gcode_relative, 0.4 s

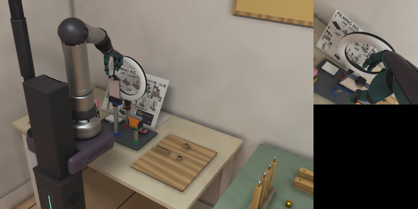R 409 154 1143, -2 4 -100, 100 8 -1, 53, tips 15 13 125, 24 82 125, 6 81 125, -10 40 66, -21 39 59. Base. Camera -727 -920 1781, 72 50 -47, 58 -81 2

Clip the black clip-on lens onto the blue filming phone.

G91 G1 X-21.5 Y65.4 Z7.0 A0.0 B0.0 C0.0 S79.8
M100 (thumb) -0.1 -2.0 0.0
M100 (index) 0.0 1.6 0.0
M100 (middle) 0.0 2.4 0.0
